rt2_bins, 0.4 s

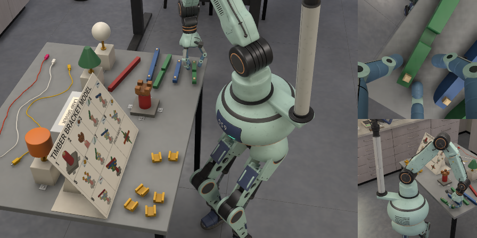R -38 -356 24, 9 25 -96, 80 -59 -8, 46, tips 0 -31 147, 27 16 146, -27 16 147. Base. Camera 955 967 1225, -42 -60 -68, -82 58 -1

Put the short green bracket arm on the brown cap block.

0 128 128 128 128 128 128 198 128 138 128 120 123 128 136 123 128 128 128 128
